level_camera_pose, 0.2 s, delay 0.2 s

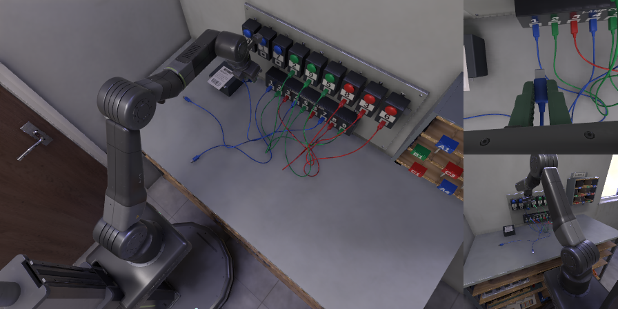R -30 871 724, 21 95 24, 75 0 -66, 14. Base. Camera 1145, -11 90 43, 99 12 0
R493718431521595524575500434014 B500500500

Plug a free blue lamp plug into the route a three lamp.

R504720437541578547575501434000
